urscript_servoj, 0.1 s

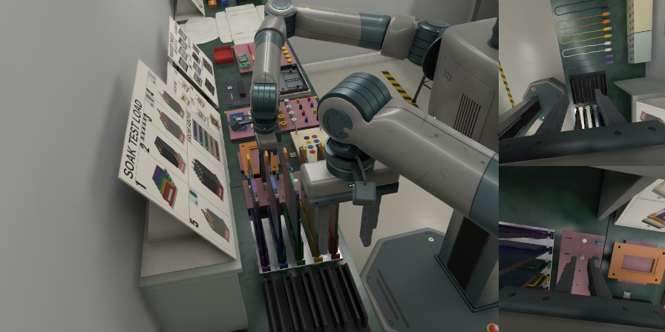R joints 101 36 -107 110 90 -76 77, 587 -162 94, 8 -1 -100, -6 -100 1, 26. L joints 120 53 -94 103 -67 106 -41, 543 325 354, 0 0 -100, 100 -6 0, 60. Torso joints 623. Camera 720 712 893, -8 -75 -65, -97 20 -11
servoj([1.7599, 0.6196, -1.8754, 1.9202, 1.5622, -1.3215, 1.3513]) # right
rq_move(204) # right
servoj([2.0982, 0.9195, -1.6326, 1.7898, -1.1752, 1.8429, -0.7115]) # left
rq_move(135) # left
set_torso([0.623])

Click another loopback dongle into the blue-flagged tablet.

servoj([1.7296, 0.6183, -1.8876, 1.9170, 1.5250, -1.2993, 1.3585]) # right
